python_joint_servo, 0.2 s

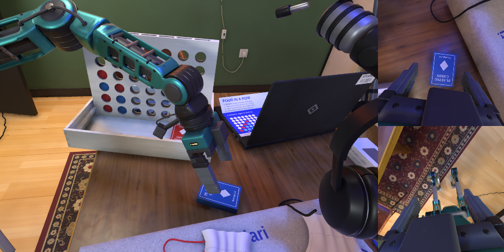R joints 117 13 -84 97 -62 98 -92, 346 15 205, 0 0 -100, 0 -100 0, 94. L joints -57 130 33 59 119 -49 12, 610 517 75, 45 12 -89, 25 -97 0, 94. Torso joints 16. Camera 750 167 454, -44 68 -58, 81 58 6
right.servo_j([2.040, 0.226, -1.460, 1.694, -1.087, 1.715, -1.610])
right.gripper.move(0.094)
left.servo_j([-1.003, 2.274, 0.570, 1.036, 2.071, -0.851, 0.214])
left.gripper.move(0.094)
torso.move(0.016)

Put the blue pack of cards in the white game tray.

right.servo_j([2.039, 0.225, -1.460, 1.696, -1.087, 1.713, -1.609])
left.servo_j([-1.044, 2.314, 0.508, 1.054, 2.069, -0.726, 0.323])
